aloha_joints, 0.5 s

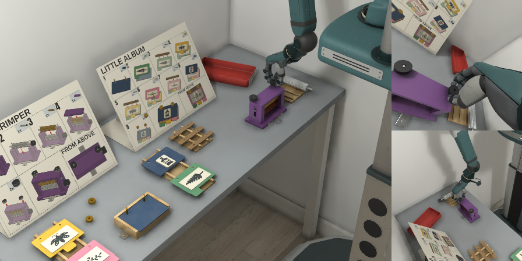R joints 11 75 120 -53 0, 449 -57 110, 0 0 -100, 98 -18 0, 20, tips 15 29 124, 24 65 125, 6 64 125. Torso joints 936. Base. Camera -638 1428 1280, 56 -56 -61, -72 -70 -1
[0.185, 1.313, 2.101, -0.923, 0.000, 0.21, 0.015, 0.029, 0.124, 0.024, 0.065, 0.125, 0.006, 0.064, 0.125, 0.936, 0.000, 0.000, 0.000]

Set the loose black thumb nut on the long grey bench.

[0.185, 1.303, 2.110, -0.921, 0.000, 0.05, 0.017, 0.048, 0.118, 0.022, 0.055, 0.122, 0.006, 0.056, 0.122, 0.936, 0.000, 0.000, 0.000]
